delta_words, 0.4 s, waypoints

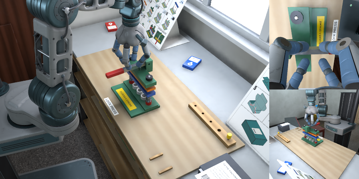R -22 623 874, -1 100 0, -95 -1 31, 37, tips 0 -28 157, 28 0 158, 0 28 157, -28 0 157. Base. Camera 826, -1 66 75, 100 2 0

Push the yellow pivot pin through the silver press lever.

R up 18 tipnear 1 tipleft 1 close 1t500500500i500500500 B500500500
